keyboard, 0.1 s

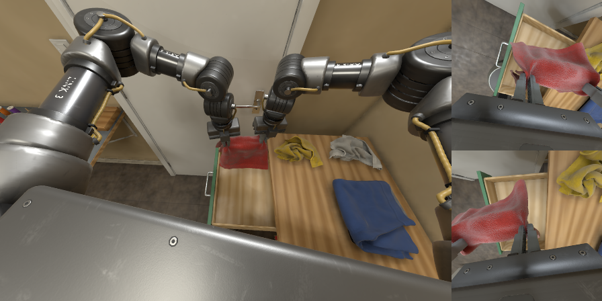R 155 495 386, -3 100 6, 99 2 11, 5. L 2 494 368, 10 99 7, 99 -11 10, 6. Base. Head 12 56. Camera 1534, 0 83 56, 100 0 0

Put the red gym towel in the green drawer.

R> d2 f10 w7 i2 e1 l1 x1 L> d2 f10 w10 i2 e1 x2
